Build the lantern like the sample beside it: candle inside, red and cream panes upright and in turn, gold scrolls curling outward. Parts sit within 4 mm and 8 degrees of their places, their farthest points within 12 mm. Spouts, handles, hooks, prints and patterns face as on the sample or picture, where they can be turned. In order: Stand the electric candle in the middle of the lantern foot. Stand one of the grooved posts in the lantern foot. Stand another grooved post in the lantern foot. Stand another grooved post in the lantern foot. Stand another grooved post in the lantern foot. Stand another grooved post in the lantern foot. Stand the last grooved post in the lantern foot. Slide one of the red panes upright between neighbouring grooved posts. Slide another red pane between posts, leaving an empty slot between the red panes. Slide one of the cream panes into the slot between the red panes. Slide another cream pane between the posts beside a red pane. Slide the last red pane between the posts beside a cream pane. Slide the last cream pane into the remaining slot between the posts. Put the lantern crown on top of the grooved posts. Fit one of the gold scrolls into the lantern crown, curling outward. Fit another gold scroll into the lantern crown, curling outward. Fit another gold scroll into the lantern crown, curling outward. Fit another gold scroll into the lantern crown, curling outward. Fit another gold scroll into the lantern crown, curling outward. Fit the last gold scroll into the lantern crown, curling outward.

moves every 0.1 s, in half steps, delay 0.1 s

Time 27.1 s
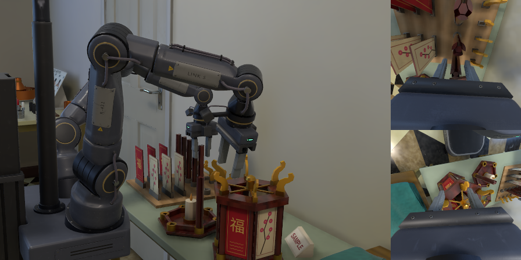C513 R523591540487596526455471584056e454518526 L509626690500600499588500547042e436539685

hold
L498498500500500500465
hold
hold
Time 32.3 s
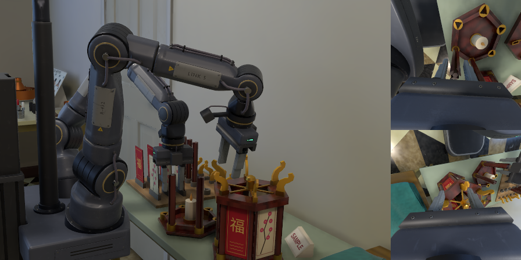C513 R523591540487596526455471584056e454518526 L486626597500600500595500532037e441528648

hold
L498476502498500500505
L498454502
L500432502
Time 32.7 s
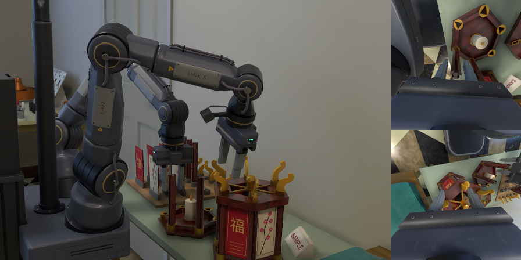C513 R523591539487596526455471584056e454518526 L486625597500600499595500532037e440527649

L500422510
L504428541
L508442574
L515456600500496500500
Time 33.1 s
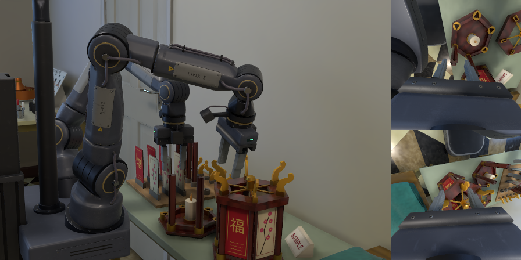C513 R523591539487596526455471584056e454518526 L487609601500600499595500532042e433524653

L517466612502494500500
L517476620502494500500
L519480624500494500500
L517484622500492500500
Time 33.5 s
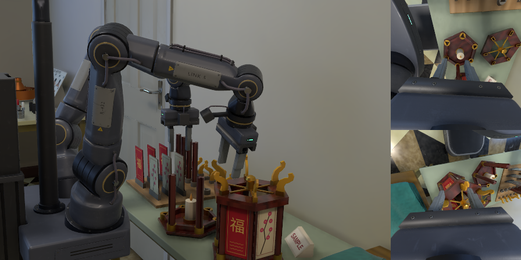C513 R523591540487596526455471584056e454518526 L491602625500600499594500535042e425522663

L517488624502490500500
L517490622502490500500
L517492622502492498500
L517496624502492500500
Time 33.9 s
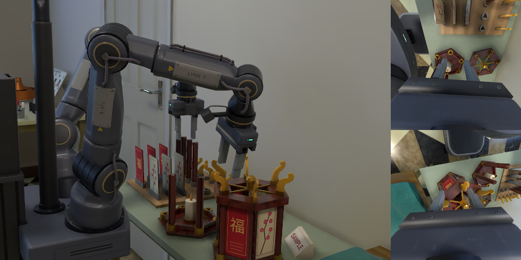C513 R523591540487596526455471584056e454518526 L495599651500600499591501541042e421523671

L517498620500492500500
L519504623500494500500
L517508620502496498500
L515518612
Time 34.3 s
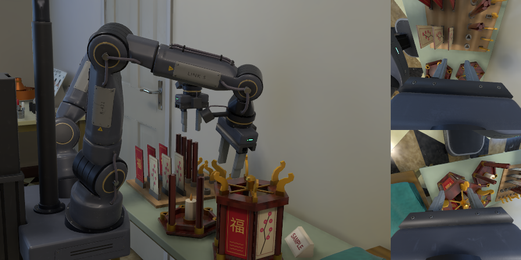C513 R523591540487596526455471584056e454518526 L499599678500600499589501546042e422527678

L513526597500498500500
L510540566
L505548535
L500542514
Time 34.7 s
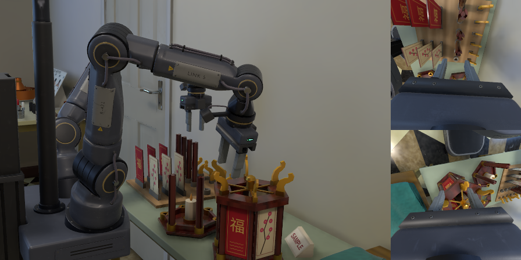C513 R523591540487596526455471584056e454518526 L502603698500600499588501547042e427533684

L498528502
hold
L498502500
hold
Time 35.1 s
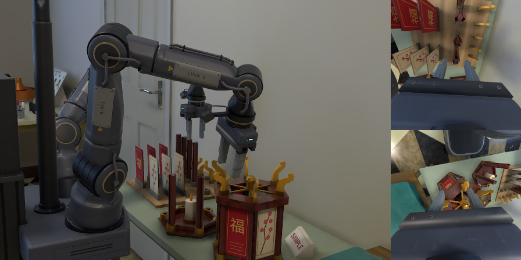C513 R522591540487596526455471584056e454518526 L503612701500600499588501547042e428535686

hold
L498520498
L498542498502500498500e506512511
L498556500
L498556498
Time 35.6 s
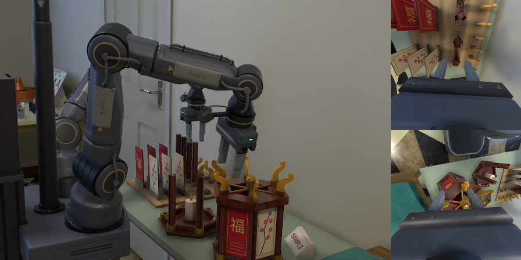C513 R522591540487596526455471584056e454518526 L503615700500600500588500547042e429536687

L498544500
L498528500
L498514500
hold
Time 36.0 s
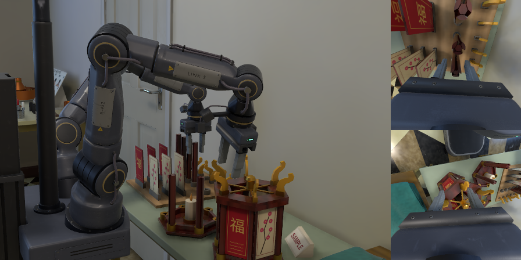C513 R523591540487596526455471584056e454518526 L503626700500600500588500547042e431538689

hold
L498498500
hold
L498498500500500500460
L498498500500500500460
L498498500500500500460
hold
L498500500500500500460
